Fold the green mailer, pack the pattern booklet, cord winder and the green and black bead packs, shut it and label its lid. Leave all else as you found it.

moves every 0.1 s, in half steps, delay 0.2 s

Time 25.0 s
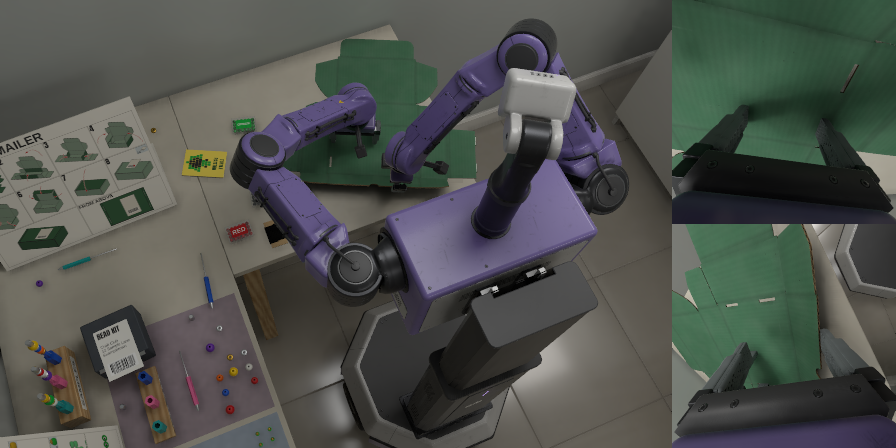C566 R540867449501594535496535407092e587748443 L513880476501598518400500504094e464790409

R525500534e520496511
R525506534502500498485e518500512
R526514539500500498500e517504516
R524520540498500500490
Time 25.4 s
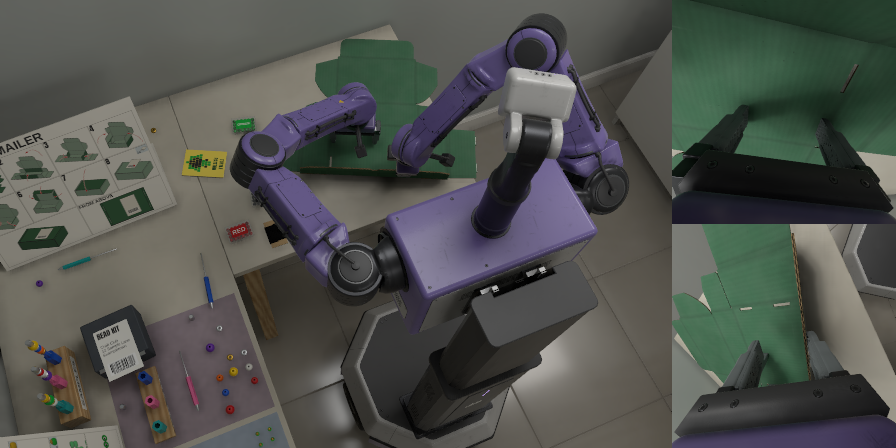C566 R543866453501593537496537407046e590746445 L513880476500598518400500504094e464790409

R519528543496500499500
R515534542494500499493
R512538539494500499500
R508536537494500499500
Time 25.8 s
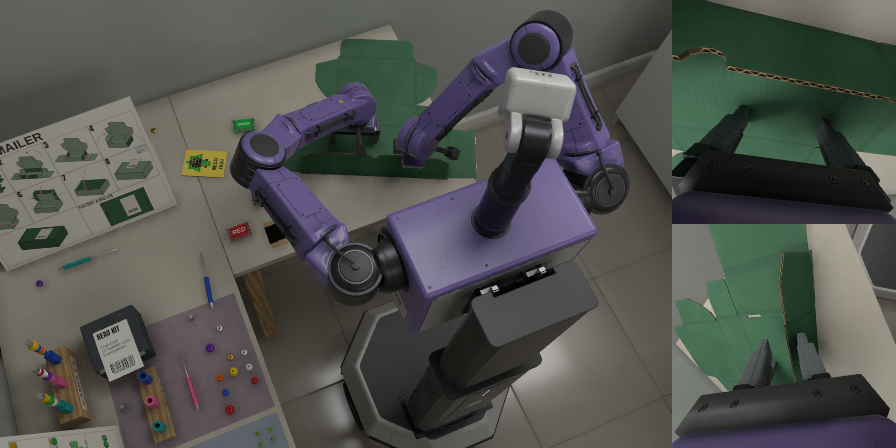C566 R546869459501594535496535406030e593749449 L513880476500598518400500504094e464790409

R505528526
R503516515496500499500
R502502502490500500500
R502488490482500500506
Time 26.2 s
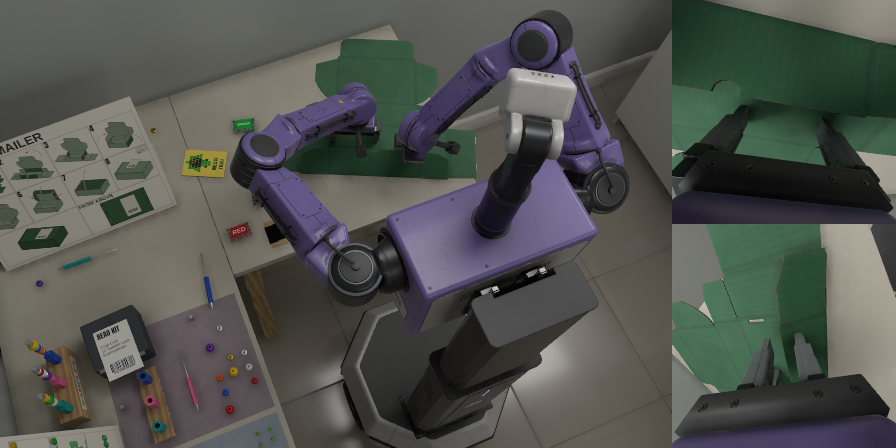C566 R547872462501595532496532405030e594751452 L513880476500598518400500504094e464790409

R502480474473500500500
R499482457467500501500e553510530 L500524500498502500500
R497492438467500501500e541518530
R496502427467498501500e525522524
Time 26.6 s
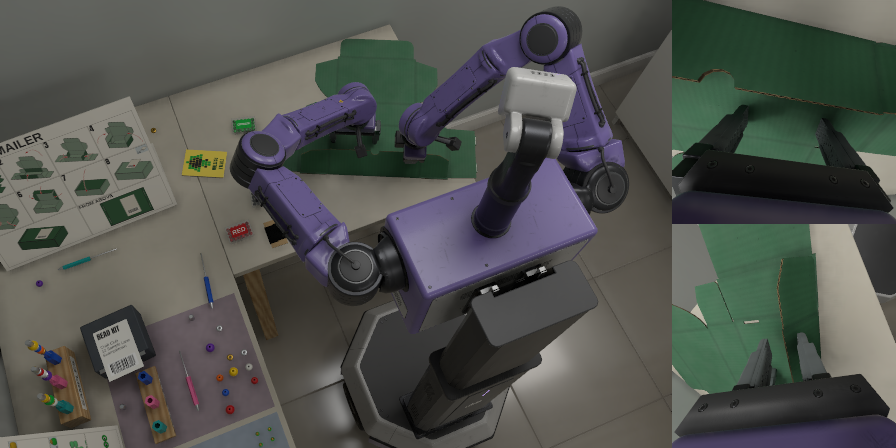C566 R547869458500598520496520402037e600752455 L513880476500598518400500504094e464790409

R496506444e511518515
Re505510507
R498502491494500501500
R498502500496500499487
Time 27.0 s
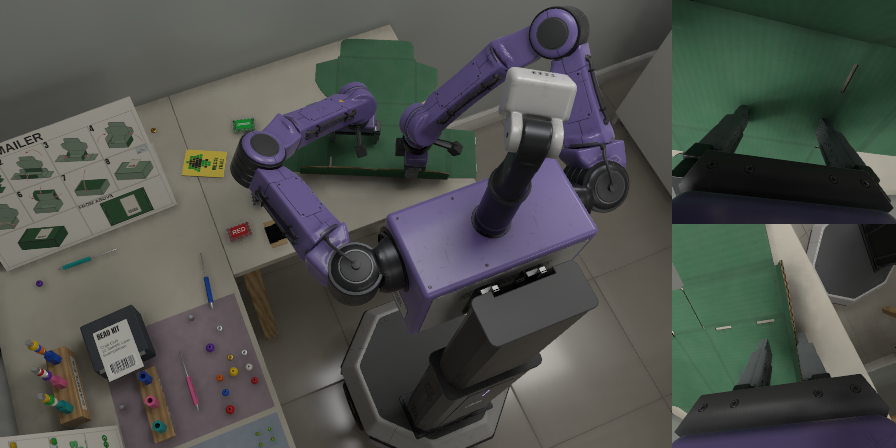C566 R547869448500600507496507400036e603754458 L513880476500598517400500504094e464790409

R498502502498500500500
hold
hold
hold
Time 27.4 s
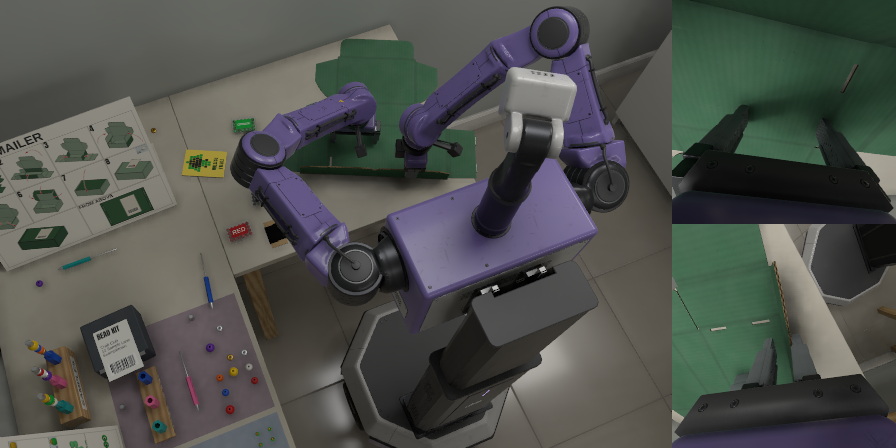C566 R547869448500600505496505400024e604755458 L513880476500598517400500504094e464790409

R499502504500500500476
hold
hold
hold
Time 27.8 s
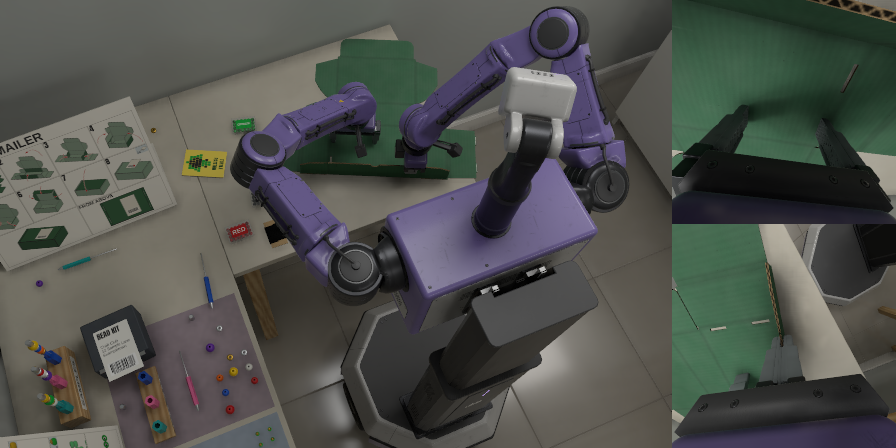C566 R547869448500600506496506400003e603755458 L513880476500598517400500504094e464790409

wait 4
R499504504
hold
hold
L500498500
R501504506 L501472504500500500500
R508504510498490500500 L507460534502492500500e511482507
R519504517500480500500 L511454568506480499500e532492523
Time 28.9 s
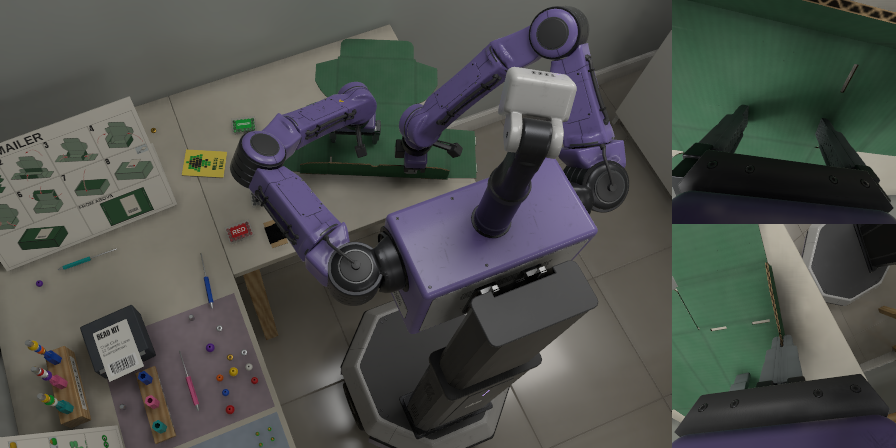C566 R547869448500600505496505400003e604754458 L513880476501599517400500504094e464789409

R531504525502468500500 L509468590508470500500
R538504533502458500500 L500480600508462500500
R536504539502454500500 L484494601510458502500
R534504542502452500500 L472506600510456502500e560524534
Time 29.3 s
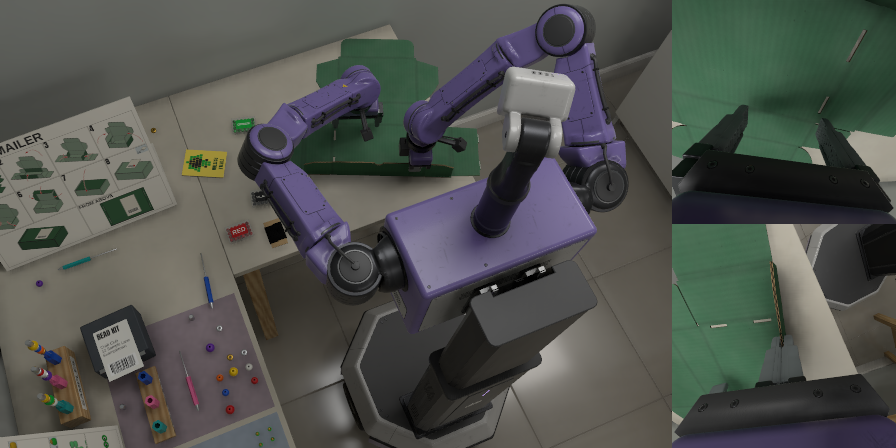C566 R551869450499600504508504400005e609755460 L514873488498598520400500490094e470788414

R527504543504456501500 L459518600510460502500e564538533
R522504540504462501500 L456526597510466502500e565552529
R513504532504472501500 L466524570508478502500e551540522
L479516538
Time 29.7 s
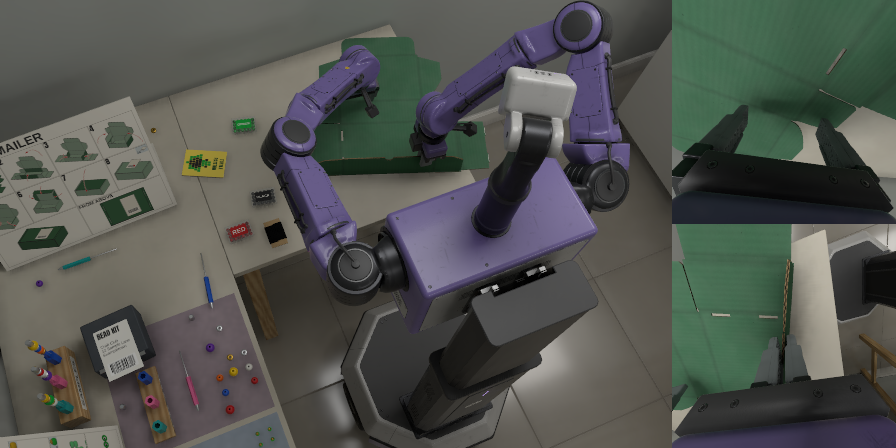C566 R556869455498600503530503405012e618758463 L509875504492597524405500468094e481793419

hold
hold
hold
hold
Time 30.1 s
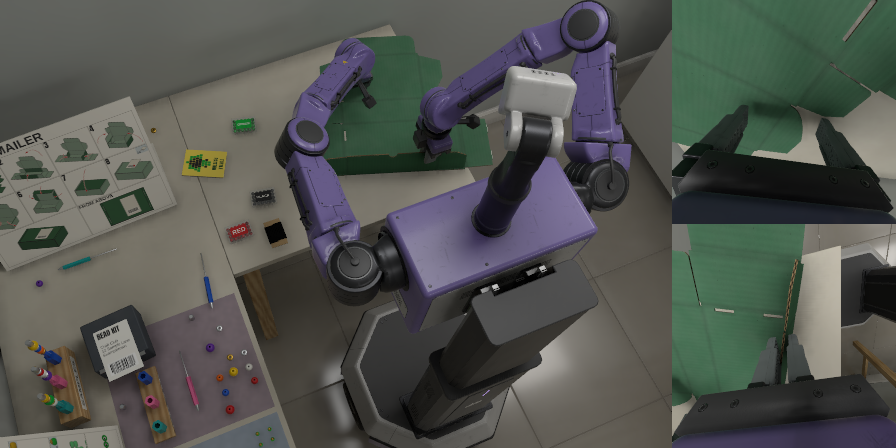C566 R557869457498600502535503406015e620759463 L506877508490596525407500463094e484796421

hold
hold
L497504503
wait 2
L499504504
hold
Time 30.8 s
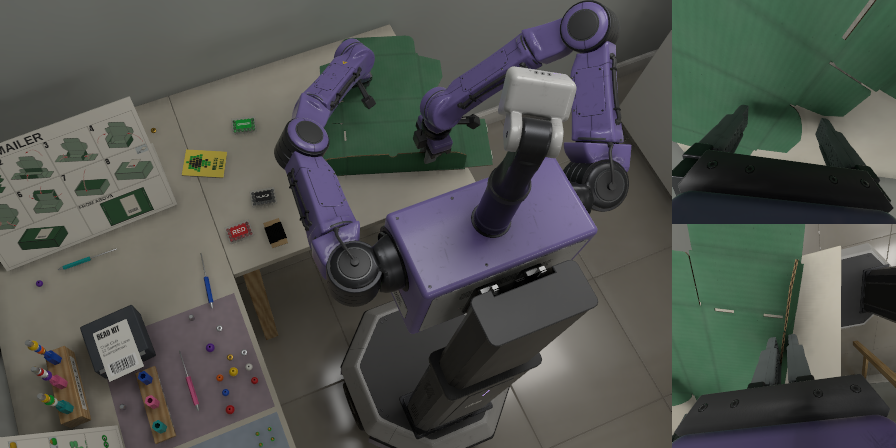C566 R557869457498600502535503406015e620759463 L506877509490596526407500463094e484796421

hold
hold
R498502500506506501500
R502502490506518501500
R507502479504528501500
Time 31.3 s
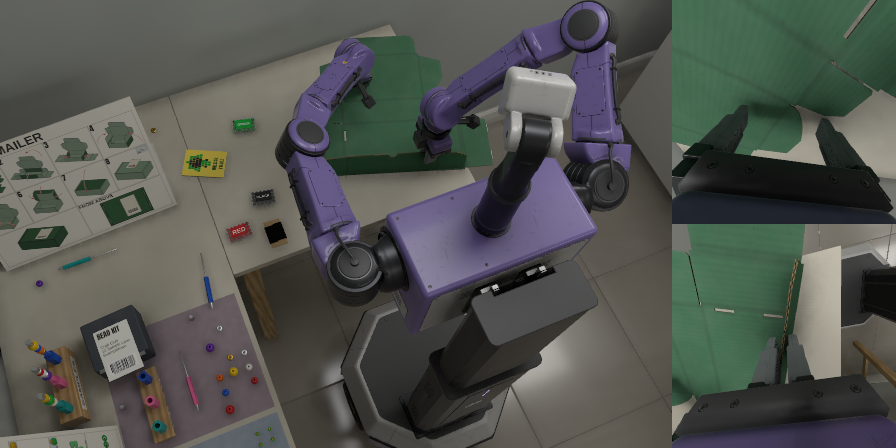C566 R557869457498600503535503406015e620758463 L506877509490596526407500463094e484796421

R508504475504532501500e482482488
R510504474504532501500
R512504474504530501500
R509504479502520500500
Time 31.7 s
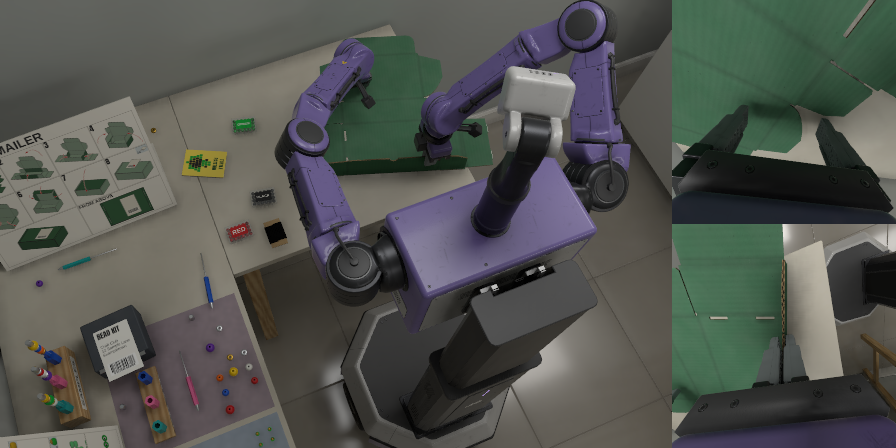C566 R558869453499600504519504402006e617755461 L506877509490596526407500463094e484796421

hold
R501504494498498500500
R500504500498488500500
R499504506498478500500 L502500500
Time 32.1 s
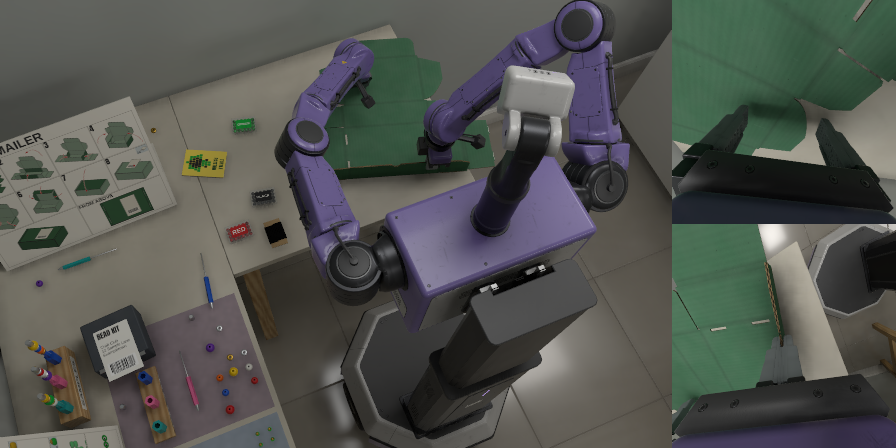C566 R559869450499600506508506401003e615753460 L506877509490596525407500463094e484796421

R497504514498472500500 L502500500
R495504523500468500500 L503500503
R495504534500468500500 L503502503
R494504538500470500500e521524517 L505502503
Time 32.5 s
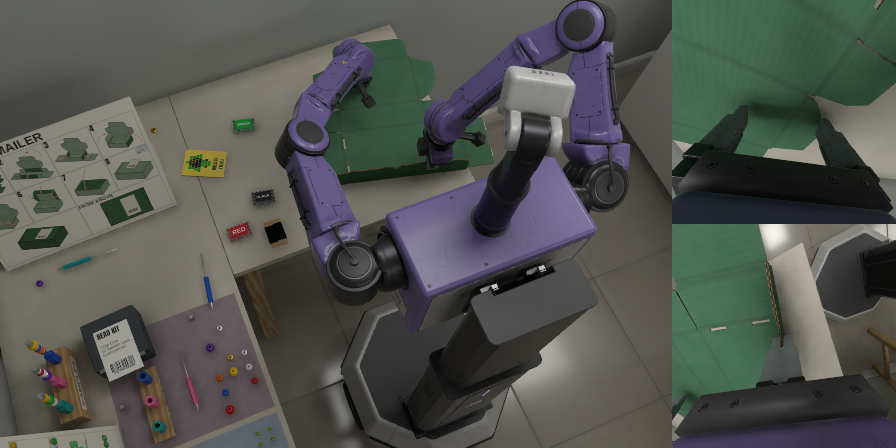C566 R559869451499600505519505402003e617754461 L506877509490596526407500463094e484796421

R493504539500474500500e519522515
R493504529500482500500e514518511
hold
R498504508
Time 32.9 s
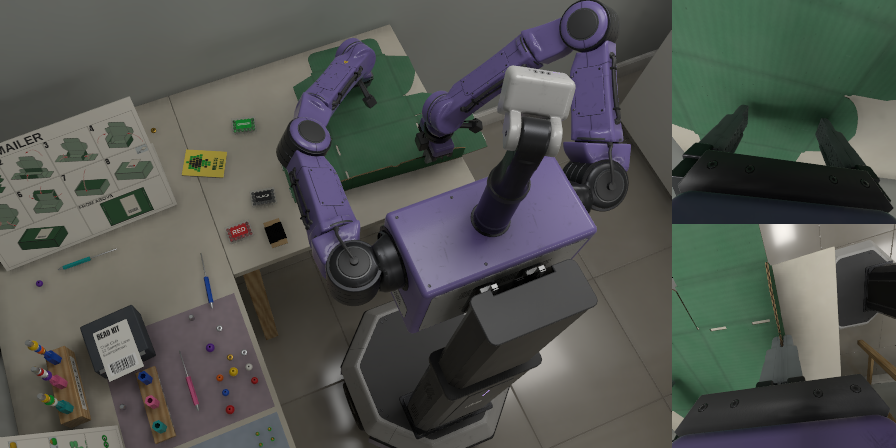C566 R558869457498600505535505406003e620758463 L507877509490596525407500463094e485797421

hold
L500500502
hold
R500504502500500500517 L500504502
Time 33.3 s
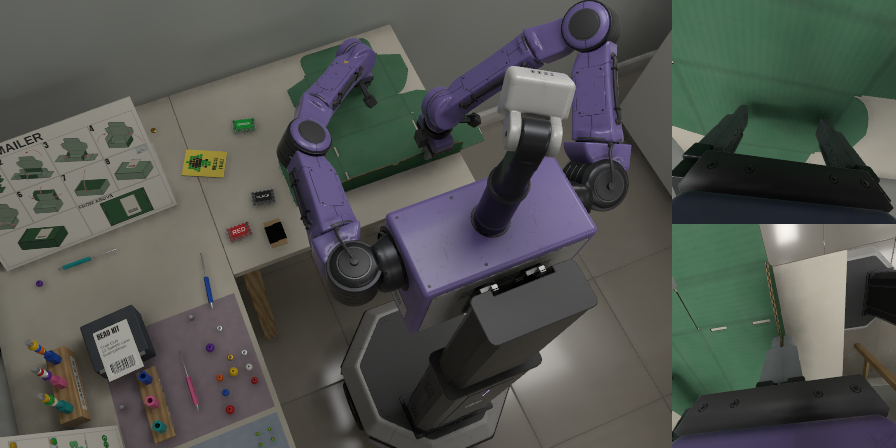C566 R558869458498600505537505407003e621758463 L507877509490596526407500463094e485797421

L500512500
R495502513503500503500 L500520500
R491502531511500505500 L500522500
R493512541517500506515 L502522500
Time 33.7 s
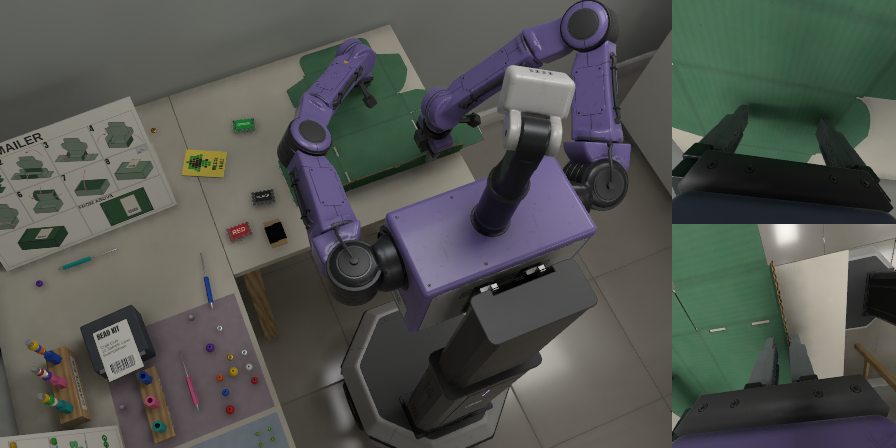C566 R558870459498600505537505407020e620758463 L507879510490596525407500463094e486797421

R503524540517500506500 L502524500
R525528536517500506515e511506505 L502526500
R553528538517500506500
R574526543519500506509
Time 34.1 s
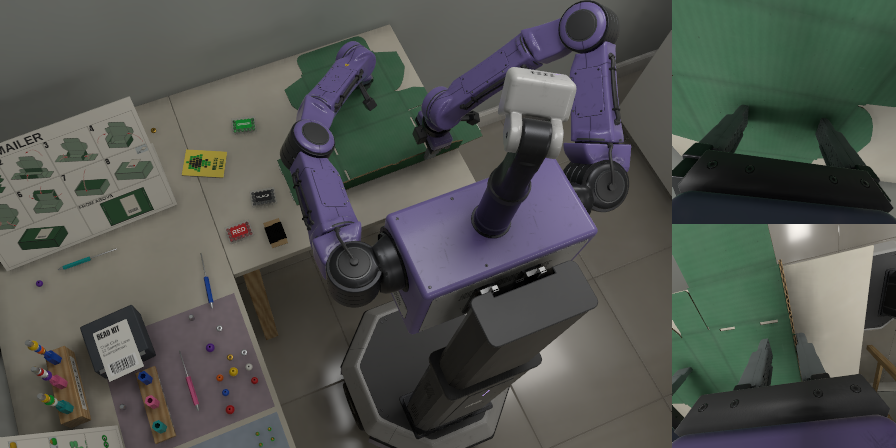C566 R557871463494599514537515408051e620758463 L507880510490596526407500463094e487799422

R580526545517500506500
R561518546509500504500
R536502551496500499500
R507498559485500493500e518508502
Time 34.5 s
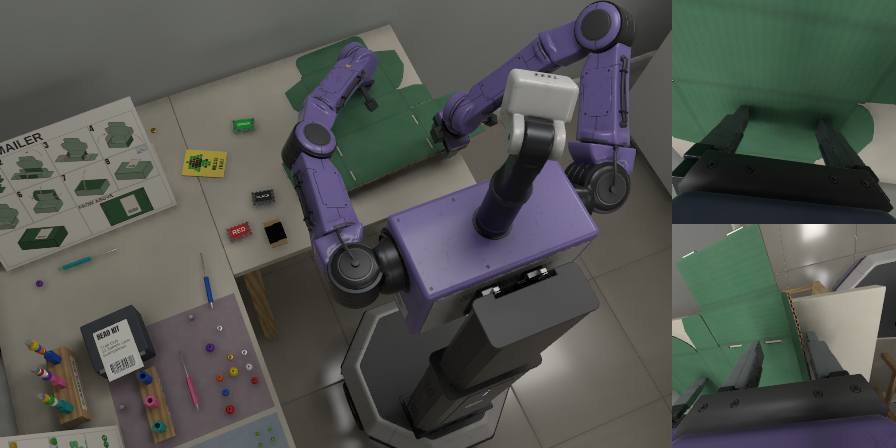C566 R569874469490597522536524410060e629758463 L507880509490596525407500462093e487798421

R480500561478500489500e493522511
R452504549472500488500e471536520
R433508534470500487500
R422512519472500490500
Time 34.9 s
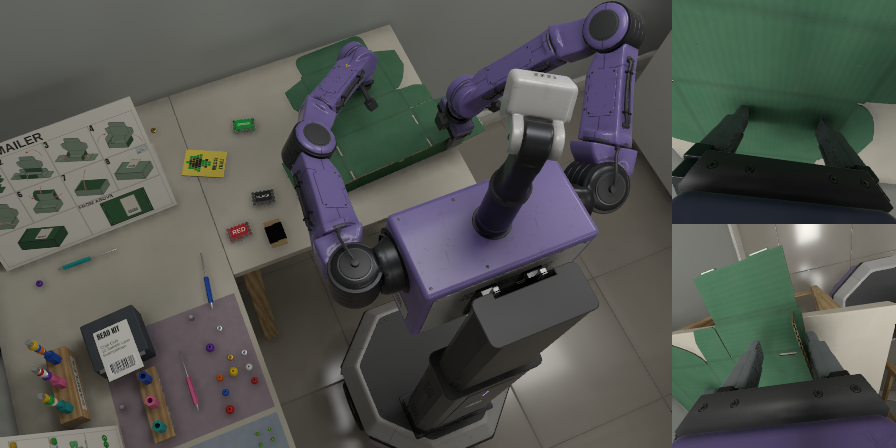C566 R569874477496599513537513408061e629760464 L507880509490596525407500462093e487799421

R418518508
R421522497
R431528480
R515496507500500500500e517492498 L497506505500500500500
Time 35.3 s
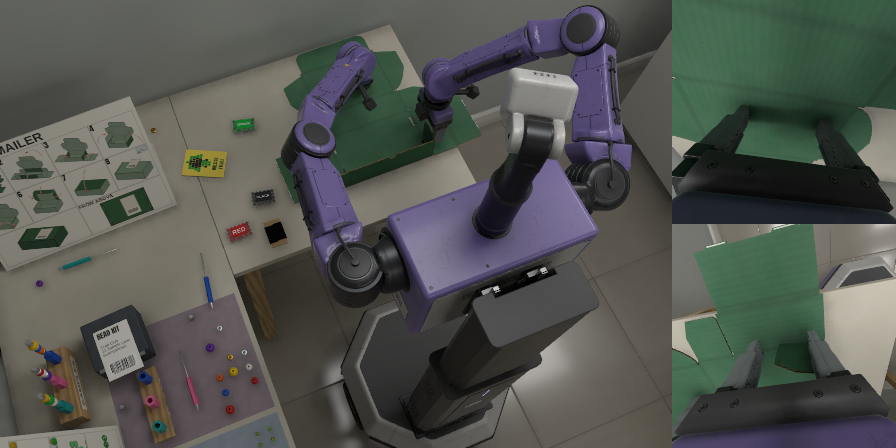C566 R558876479501600500538500408062e620767467 L507880509490596526407500463092e487798421

R538490515e537488498
hold
R516498503500500500500
hold
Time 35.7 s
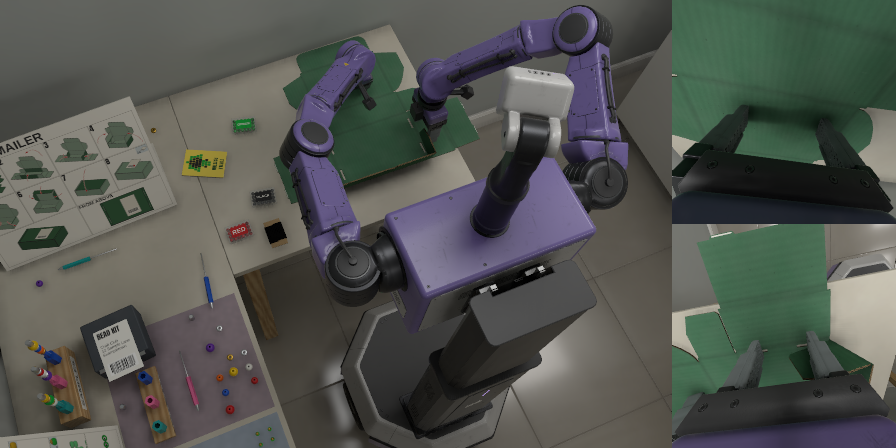C566 R559875480501600500538500408060e621766467 L507880510490596525407500464093e487798421

R498500500 L496504499
hold
hold
hold
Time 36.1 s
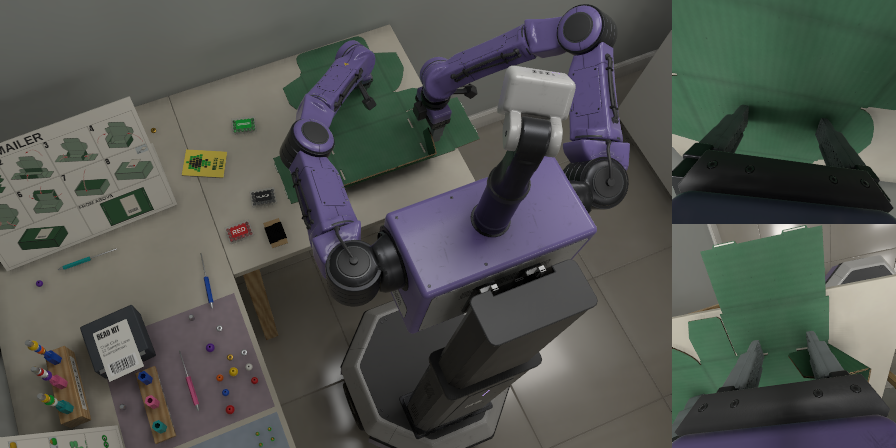C566 R560875480501600500538500408060e622766467 L506880510490596526407500463094e486798421

hold
L498508500
L498512500
L498516500
R498500502 L498522500
R488500508500502500500 L498526500
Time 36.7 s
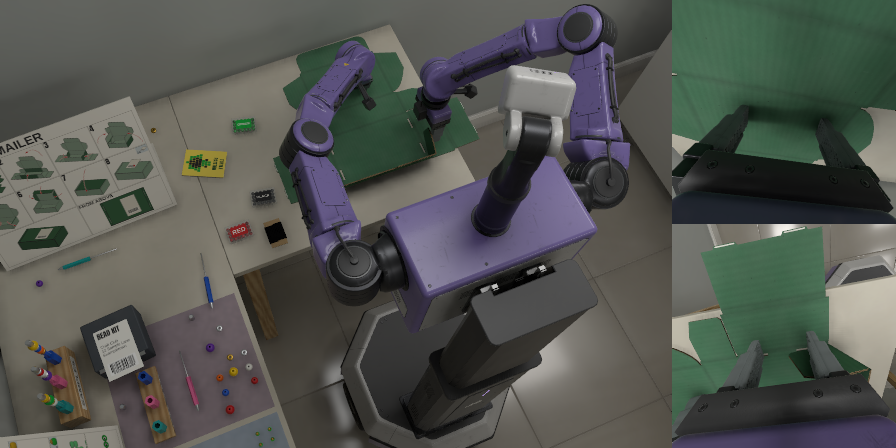C566 R560875480501600501538500408060e622766467 L506880510490596526407500463094e486798421

R479498512500504502500 L498530500
R466502515
R460506516
R458510505498502500500
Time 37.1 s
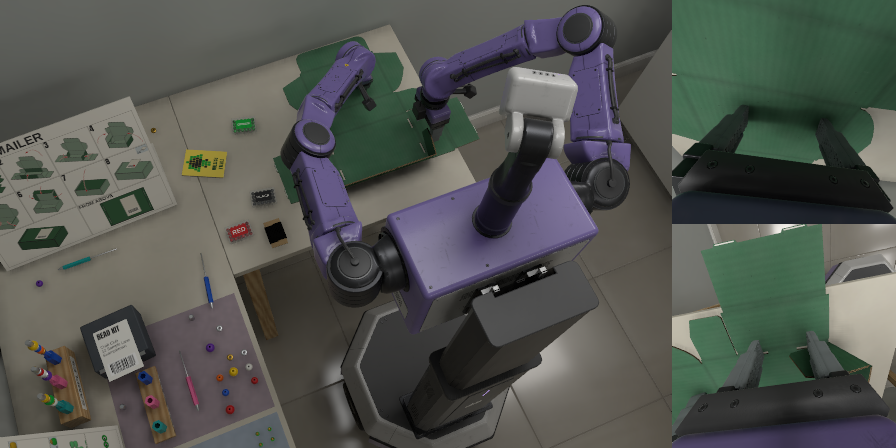C566 R558874480500600501537501407060e620766467 L506880510490596527407500463094e487798421

R461512493
R467516484
R472518477
R477520476
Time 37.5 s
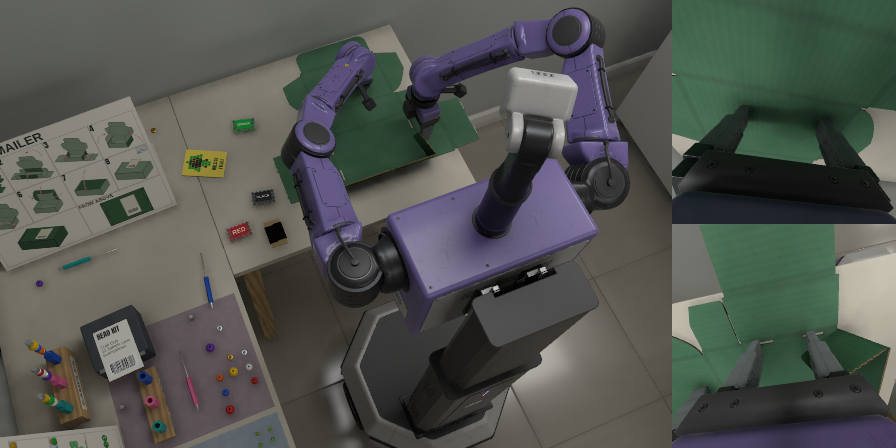C566 R552876480500600500536500407060e614768467 L506880510490596526407500463094e487798421

R481520475
R487518475e486506499
R491516475
R496512483
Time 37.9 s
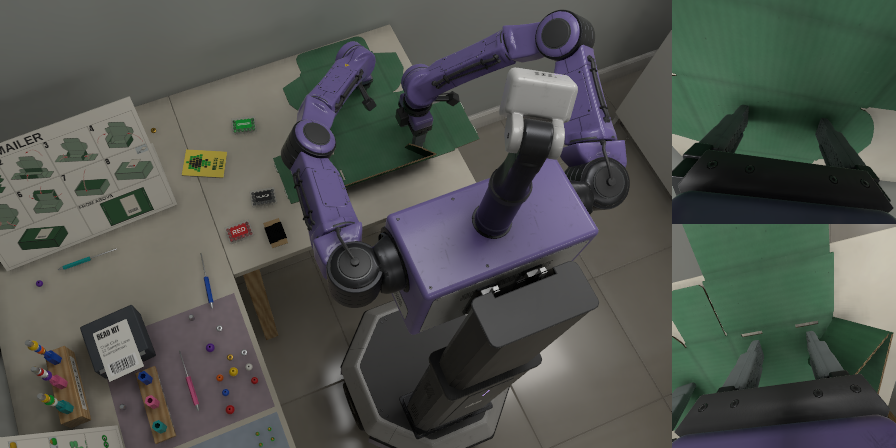C566 R548878475500600500536500407060e610769466 L506880510490596526407500463094e487798421

hold
R498504502
hold
hold
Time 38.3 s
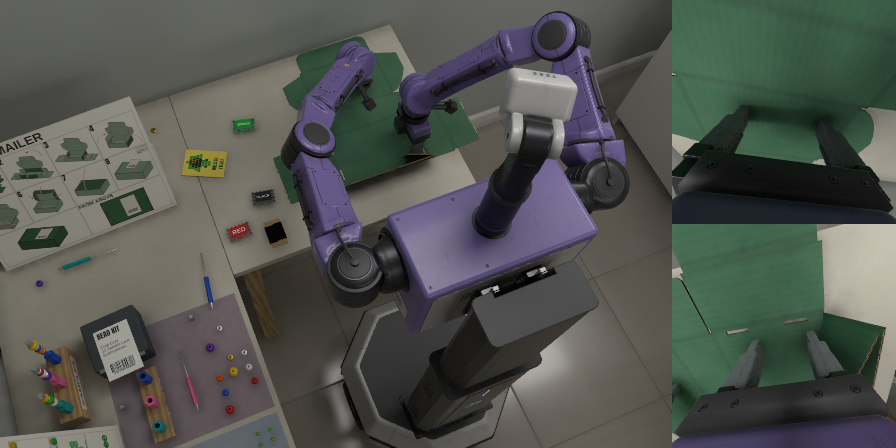C566 R548880472500600500536500407060e609769466 L506880510490596526407500463094e487799421

hold
hold
R497504505
hold
hold
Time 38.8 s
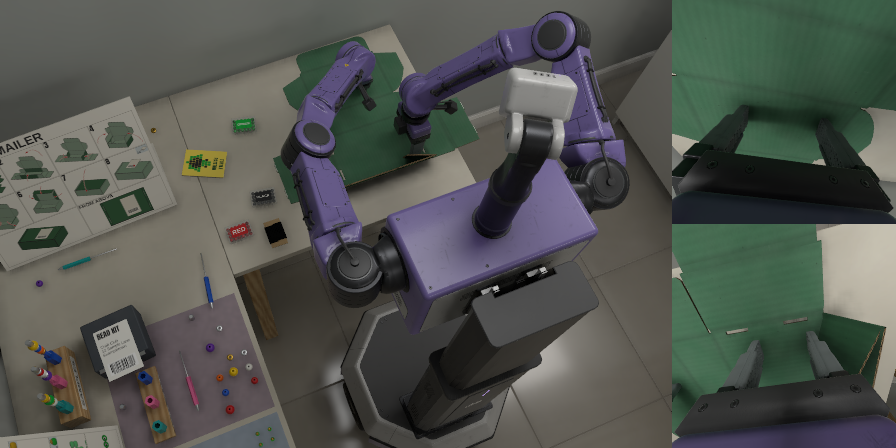C566 R548880472500600500536500407060e609769466 L506880510490596526407500463094e487798421

R497504505
R500502510
R511496531
R530486558500502500490
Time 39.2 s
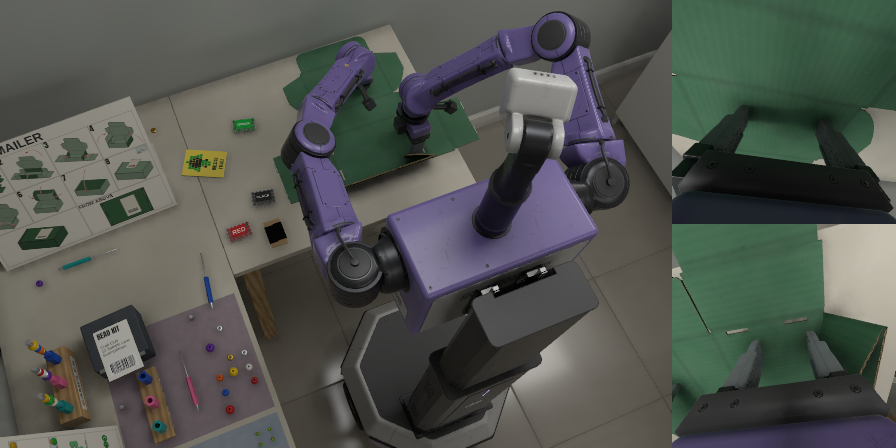C566 R548880472500600500536500407060e609769466 L506880510490596526407500463094e487798421

R561474577500518500500
R581464586500542500480e578478501
R572462590498576500500e559472495
R545462594498606500495e524476493
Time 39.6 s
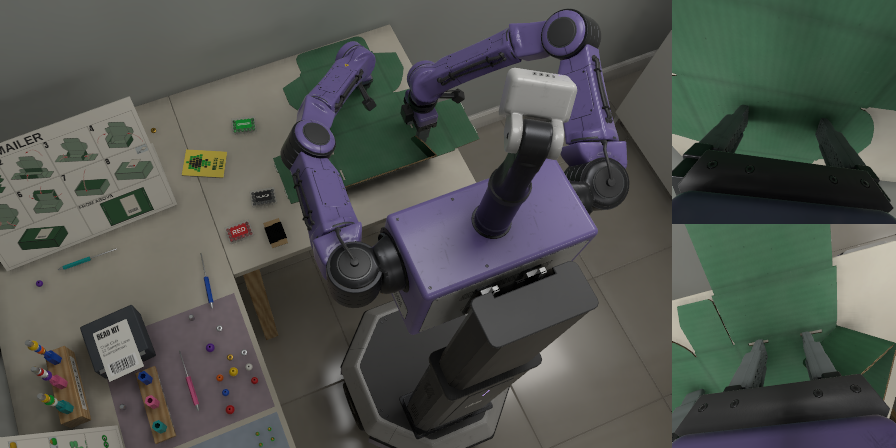C566 R556876482500600501528501404029e618767467 L506880510490596526407500463094e487798421

R517468598500624498500e490482492
R498474602500632498494
R483486603500634498500
R471498602500636500494
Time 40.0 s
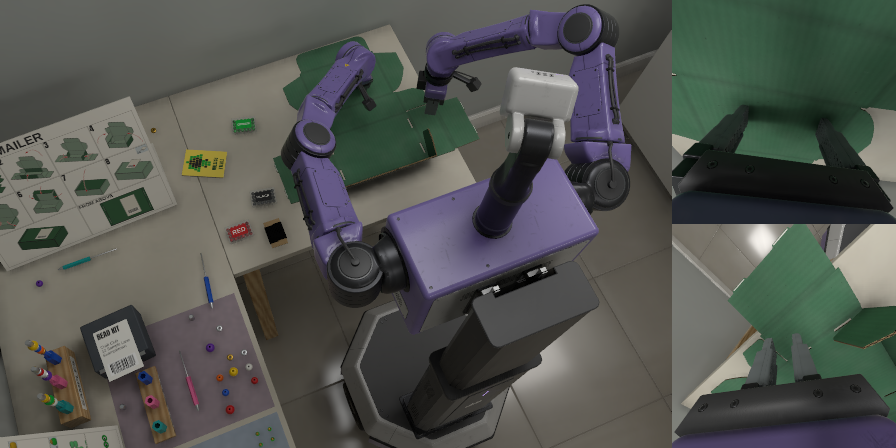C566 R562870497500600500465500406018e619764466 L506880510490596526407500463094e487798421

R460508598500636500500e422538501
R452516596502636500496e423558503
R450518595502634500500e418572500
R451522590502628500493e423586497
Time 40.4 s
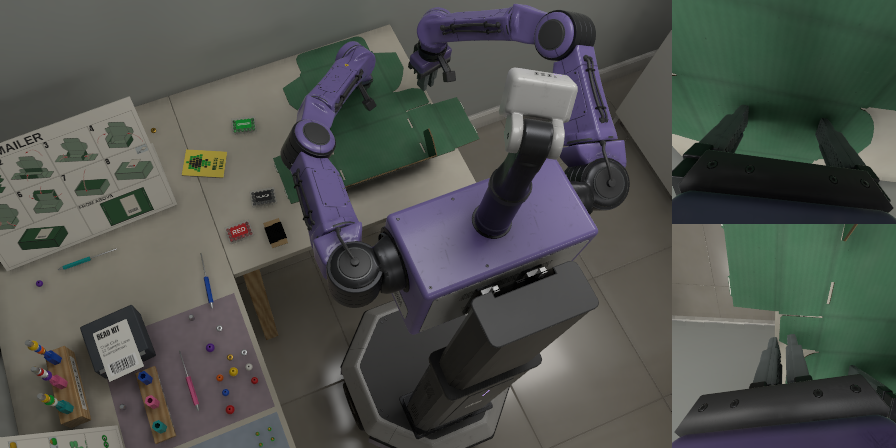C566 R557869513501600500409501458007e607769466 L506880510490596526407500463094e487798421

R463530564502592500500
R478540536
R490548516
R496548507
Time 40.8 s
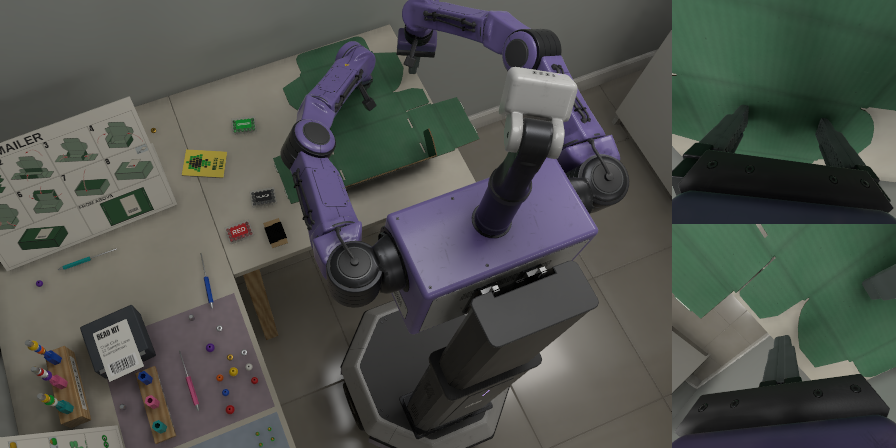C566 R551873524501600500401501515000e597782466 L506880510490596526407500463094e487798421

R497536505
R497522503500500500500
hold
hold
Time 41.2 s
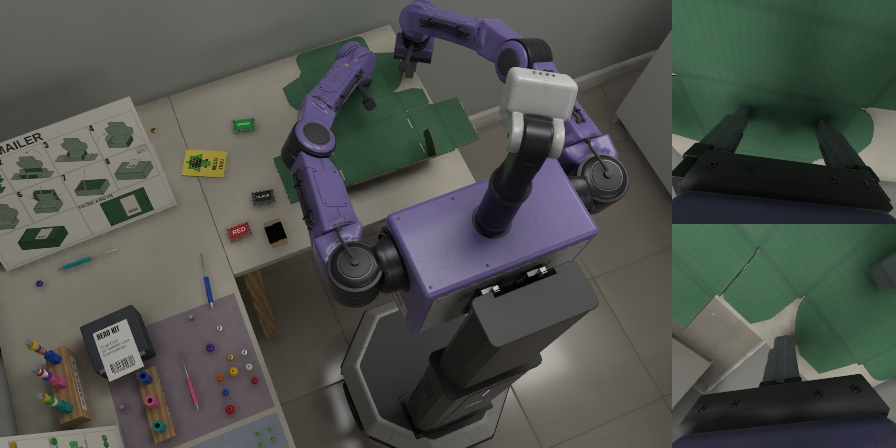C566 R550879524500600500401500517000e595787466 L506880510490596526407500463094e487798421

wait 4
R499506506
hold
hold
hold
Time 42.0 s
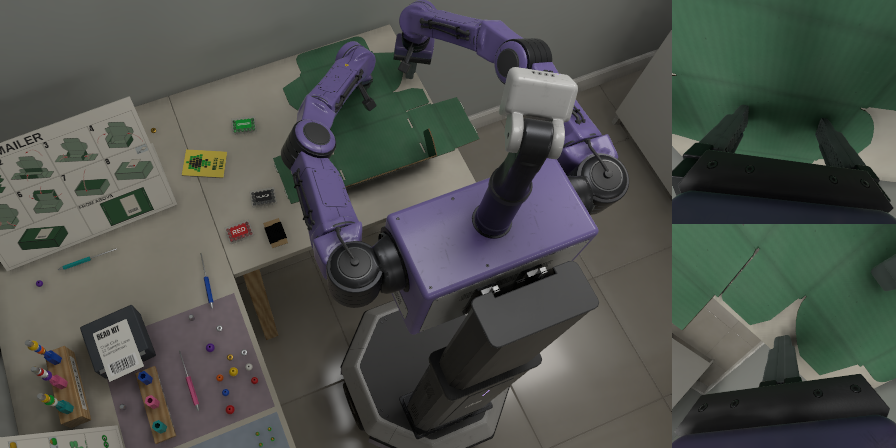C566 R550879524500600500401500517000e596787466 L506880510490596526407500463094e487798421

R497510505
R495516505
R492522507
R492522507498500502500
R488518506
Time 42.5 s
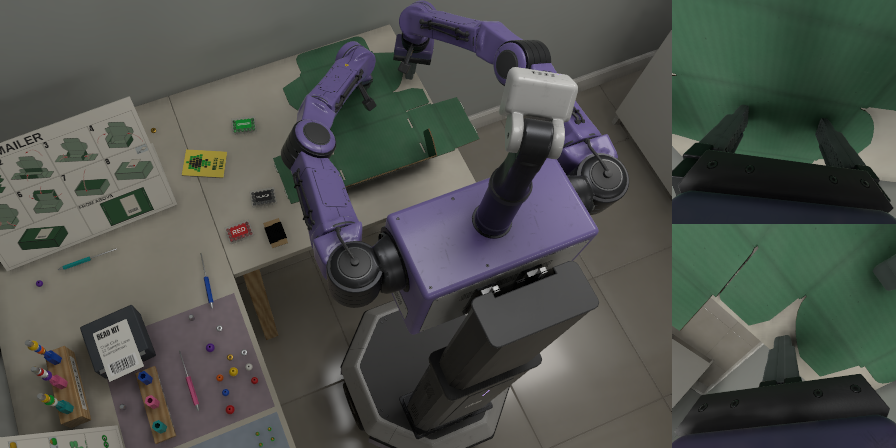C566 R550880525500600500401500517000e595788465 L506880510490596526407500463094e487798421

R485510505
R478506505
R477504503
hold
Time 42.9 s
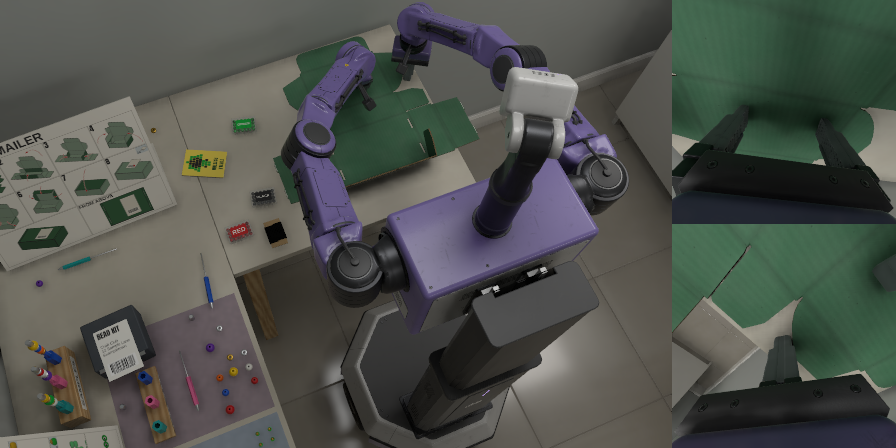C566 R548882525500600500401500517000e593792465 L506880510490596526407500463094e487798421

hold
R485500503
R483494504
R483486502
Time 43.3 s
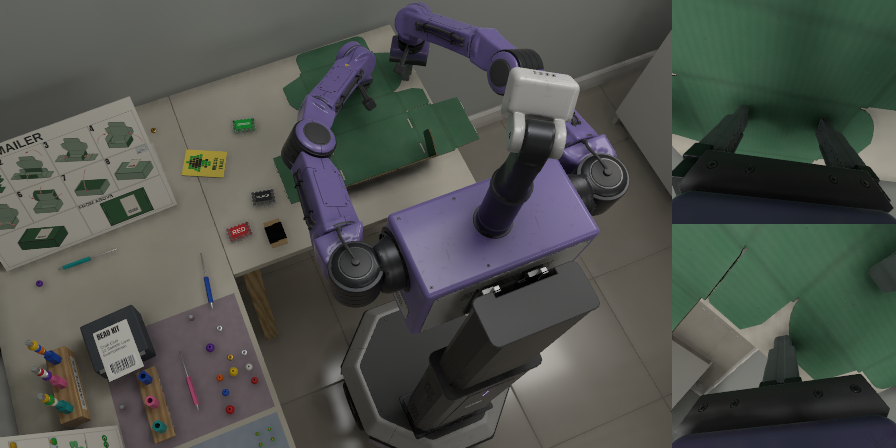C566 R548882525501600500401501517000e592793464 L506880510489596526407500463094e487798421

R481480502
R478478499
R476476499
R472478498
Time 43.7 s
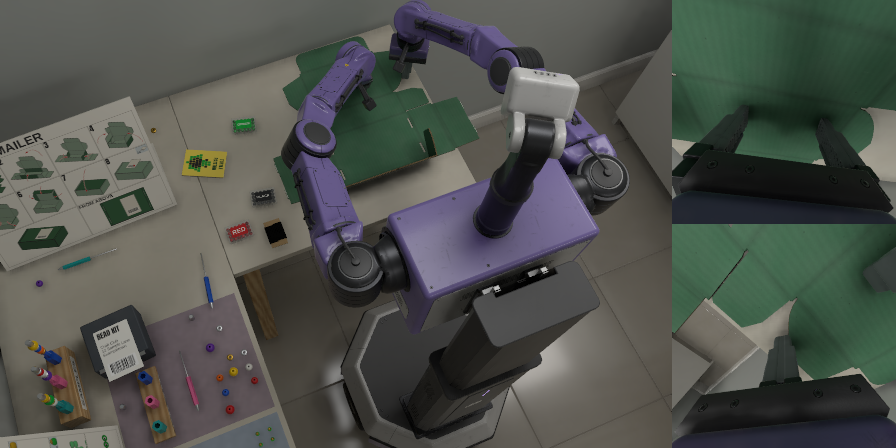C566 R547879525501600500401501517000e592791464 L506880510489596526407500463094e487798421

R470482497
R474490498
R478498499 L500530500
hold
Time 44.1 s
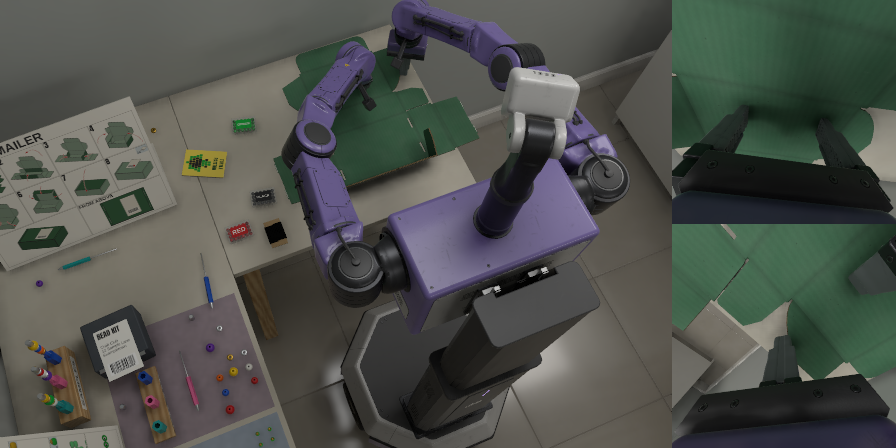C566 R545874524501600500401501517000e592788464 L506880510489596527407500463094e487798421

hold
hold
R508502502
R523496505501494504500
